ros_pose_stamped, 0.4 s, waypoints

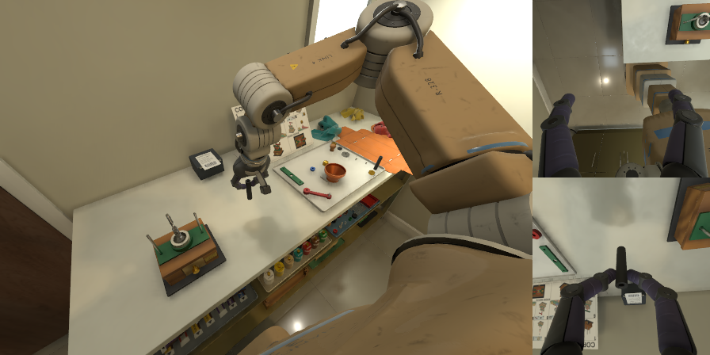R 444 -241 205, 38 -8 -92, 20 98 0, 11, tips 0 -14 146, 0 13 146. L 317 299 438, 0 0 -100, 0 -100 0, 126, tips 0 75 146, 0 -74 147. Base. Head -36 42. Camera 88 -49 593, 60 -44 -67, -58 -81 0
right_pose: {position: {x: 0.4439, y: -0.2413, z: 0.2049}, orientation: {x: 0.099, y: 0.976, z: -0.020, w: 0.194}}
right_gripper: {position: 0.0106}
right_thumb: {thumb_x: 0.0000, thumb_y: -0.0139, thumb_z: 0.1456}
right_index: {index_x: 0.0000, index_y: 0.0132, index_z: 0.1462}
left_pose: {position: {x: 0.3172, y: 0.2987, z: 0.4376}, orientation: {x: -1.000, y: 0.000, z: 0.001, w: 0.001}}
left_gripper: {position: 0.1261}
left_thumb: {thumb_x: 0.0000, thumb_y: 0.0746, thumb_z: 0.1460}
left_index: {index_x: 0.0000, index_y: -0.0740, index_z: 0.1466}
base: {forward: 0.0000, left: 0.0000, turn_left: 0.000}
head: {pan: -0.623, tilt: 0.729}

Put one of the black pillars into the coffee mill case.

right_pose: {position: {x: 0.4439, y: -0.2388, z: 0.2055}, orientation: {x: 0.098, y: 0.976, z: -0.020, w: 0.194}}
right_gripper: {position: 0.0000}
right_thumb: {thumb_x: 0.0000, thumb_y: -0.0070, thumb_z: 0.1425}
right_index: {index_x: 0.0000, index_y: 0.0032, index_z: 0.1422}
left_pose: {position: {x: 0.3173, y: 0.3018, z: 0.4367}, orientation: {x: -1.000, y: 0.000, z: 0.001, w: 0.000}}
base: {forward: 0.0001, left: 0.0861, turn_left: -0.001}
head: {pan: -0.620, tilt: 0.729}
